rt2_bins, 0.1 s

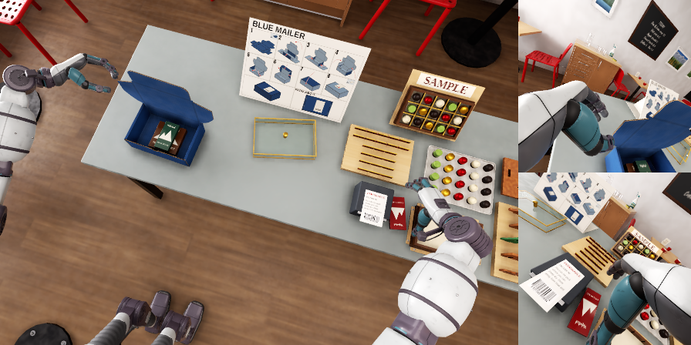R 708 -784 919, -1 0 -100, 97 22 -1, 119, tips 21 -22 147, 30 138 149, 6 138 150. L 829 326 969, 3 -87 -50, -100 -4 0, 42, tips 21 -27 153, 30 -89 154, 6 -89 154. Base. Camera 375 -328 1936, 29 6 -96, 29 -96 2

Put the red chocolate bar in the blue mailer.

0 128 128 123 128 128 128 0 128 128 128 128 128 128 128 128 128 128 128 128 128 128 128 166 128 128 128 128 128 128 128 128 128 128 128 128
